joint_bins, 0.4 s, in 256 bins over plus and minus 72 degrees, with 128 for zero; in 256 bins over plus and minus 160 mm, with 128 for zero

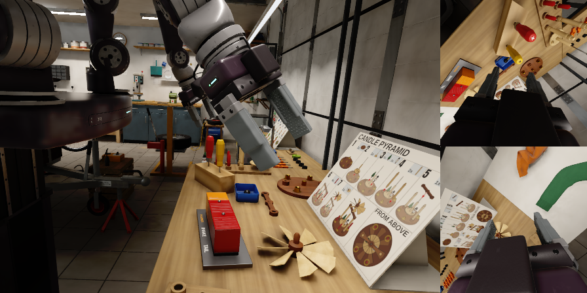R joints 15 -17 65 94 69 0 -39, 474 -302 322, 60 -16 -78, -60 -74 -31, 84. L joints 23 -7 41 130 -1 -12 113, 345 307 275, 43 18 -89, 62 66 43, 60. Torso joints 872. Base. Camera 388 -634 386, 1 98 -22, 100 0 5

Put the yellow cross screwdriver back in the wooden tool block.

128 127 130 127 128 128 128 229 128 125 128 137 128 114 133 162 130 128 128 128
